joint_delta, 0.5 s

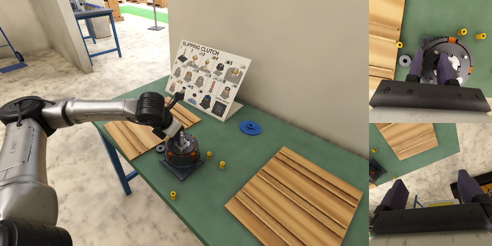R joints 128 7 -104 66 -52 99 -123, 534 1 392, 0 0 -100, 0 -100 0, 94. L joints 113 95 -111 127 -113 73 49, 415 482 124, 48 12 -87, 24 -97 0, 28. Torso joints 261. Base. Camera 203 72 569, 39 65 -65, 86 -52 0

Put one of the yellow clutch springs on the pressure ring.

L506503512498512512490501 B500500500
